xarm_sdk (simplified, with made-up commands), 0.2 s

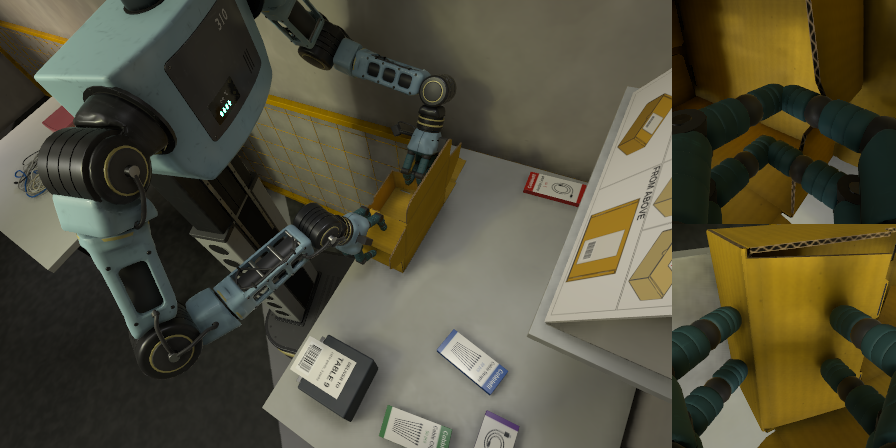R 293 -24 86, 21 44 -87, 24 84 48, 49, tips 18 -32 131, 19 34 131, -19 31 131, -19 -32 131. L 363 153 71, -15 -55 -82, 22 79 -57, 0, tips 19 4 126, 19 -5 128, -19 -11 130, -19 -3 124. Base. Camera 515 -429 854, -34 46 -82, 93 29 -22
right.set_servo_cartesian([292.9, -24.3, 85.8, 151.2, 3.8, 161.8])
right.set_gripper_position(372)
right.move_thumb(18.3, -31.5, 130.9)
right.move_index(18.6, 33.6, 130.6)
right.move_middle(-18.6, 31.4, 131.2)
right.move_ring(-18.6, -31.7, 131.3)
left.set_servo_cartesian([362.5, 152.6, 71.3, -145.1, 0.3, 164.4])
left.set_gripper_position(0)
left.move_thumb(18.6, 4.2, 126.2)
left.move_index(18.6, -5.4, 127.6)
left.move_middle(-18.6, -11.0, 130.0)
left.move_ring(-18.6, -3.5, 124.1)
base.move(0.0, 0.0, 0.0)

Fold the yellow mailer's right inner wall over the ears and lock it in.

right.set_servo_cartesian([294.1, -20.2, 69.1, 157.4, 7.7, 160.6])
right.set_gripper_position(350)
right.move_thumb(18.3, -30.0, 130.9)
right.move_index(18.6, 31.0, 131.6)
right.move_middle(-18.6, 30.4, 131.2)
right.move_ring(-18.6, -29.7, 131.3)
left.set_servo_cartesian([361.8, 152.5, 68.7, -144.8, 0.3, 164.4])
left.move_thumb(18.7, -9.0, 118.6)
left.move_index(18.6, 21.6, 108.5)
left.move_middle(-18.6, 22.3, 107.7)
left.move_ring(-18.6, -23.4, 109.5)
